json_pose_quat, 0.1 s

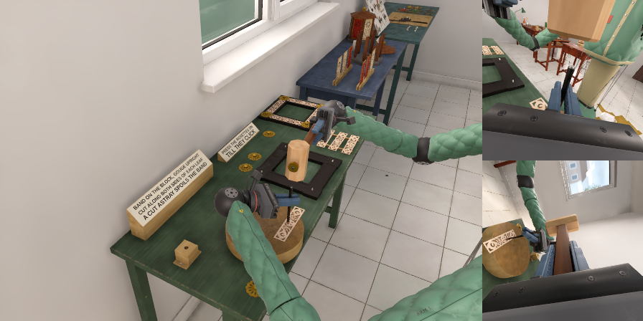R 697 -8 1059, -4 100 5, 0 -5 100, 30. L 680 167 929, -71 -69 -16, -70 72 0, 8. Base. Camera 375 1005 1688, 42 -71 -57, -86 -50 -1
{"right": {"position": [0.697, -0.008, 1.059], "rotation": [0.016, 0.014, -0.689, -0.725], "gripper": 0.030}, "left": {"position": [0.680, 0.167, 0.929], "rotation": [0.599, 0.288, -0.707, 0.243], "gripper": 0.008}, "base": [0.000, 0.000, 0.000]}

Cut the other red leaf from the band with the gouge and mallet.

{"right": {"position": [0.697, -0.008, 1.060], "rotation": [0.016, 0.014, -0.683, -0.730], "gripper": 0.020}, "left": {"position": [0.680, 0.167, 0.926], "rotation": [0.599, 0.288, -0.706, 0.243], "gripper": 0.000}}
